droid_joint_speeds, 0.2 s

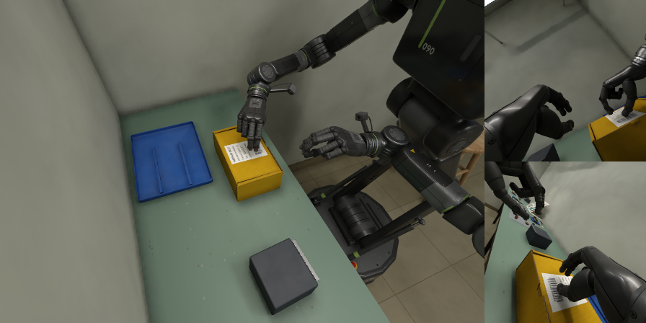R joints 26 31 -33 91 89 -44 -54, 497 -74 108, 25 48 -84, 38 75 54, 20, tips 13 29 125, 23 64 125, 6 64 125, -10 40 66, -22 39 60. L joints 14 29 -71 121 -73 -70 90, 390 40 170, 86 -12 -49, -50 -4 -87, 14, tips 15 -32 125, 24 -61 125, 7 -61 125, -10 -40 66, -22 -39 60. Torso joints 379. Base. Camera 675 425 676, -17 -61 -77, -96 27 0

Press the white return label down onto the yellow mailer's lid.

[-0.11, 0.16, -0.06, 0.24, -0.01, 0.13, 0.11, 0.63, 0.008, 0.000, 0.001, 0.000, 0.000, 0.000, 0.000, 0.000, 0.000, 0.000, 0.000, 0.000, 0.000, 0.000, 0.000, 0.00, 0.02, 0.01, 0.02, 0.01, 0.00, 0.00, 0.85, 0.000, 0.000, 0.000, 0.000, 0.000, 0.000, 0.000, 0.000, 0.000, 0.000, 0.000, 0.000, 0.000, 0.000, 0.000, -0.004, 0.000, 0.000, 0.00]
